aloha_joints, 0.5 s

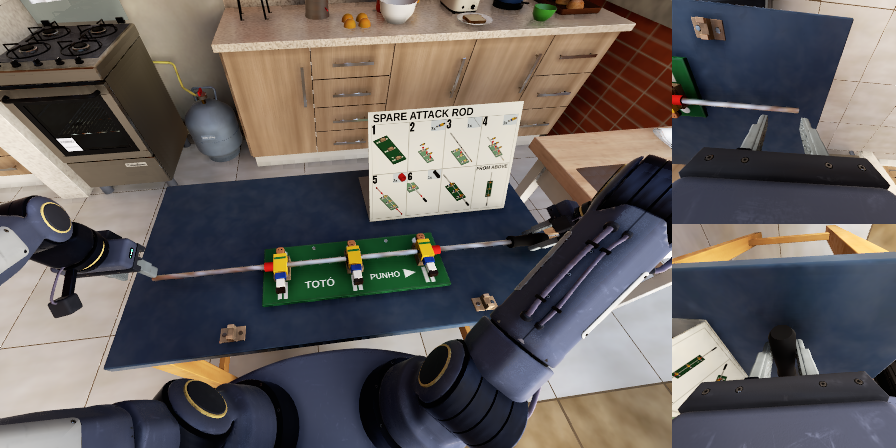R joints 42 38 -27 67 29 78 -164, 377 -581 28, 20 40 -90, -98 1 -21, 31. L joints 43 -7 22 119 -14 50 -17, 345 352 141, 21 0 -98, 1 100 0, 46. Torso joints 464. Base. Camera 45 -14 637, 59 -8 -80, -13 -99 0
[0.758, -0.122, 0.377, 2.071, -0.248, 0.868, -0.294, 0.42, 0.732, 0.661, -0.475, 1.176, 0.505, 1.358, -2.862, 0.28, 0.464, 0.000, 0.000, 0.000]

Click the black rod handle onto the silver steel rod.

[0.758, -0.123, 0.378, 2.071, -0.248, 0.868, -0.292, 0.42, 0.757, 0.691, -0.464, 1.124, 0.510, 1.402, -2.866, 0.00, 0.464, 0.000, 0.001, 0.002]
